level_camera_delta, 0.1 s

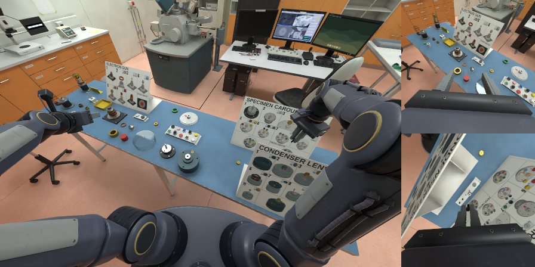R 399 465 356, 0 100 0, -34 0 94, 8. L -468 396 419, -19 57 80, 97 0 23, 66. Base. Camera 727, 0 77 64, 100 0 0

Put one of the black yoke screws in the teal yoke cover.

R469461504500488500492 L494500499500498500500 B500500500
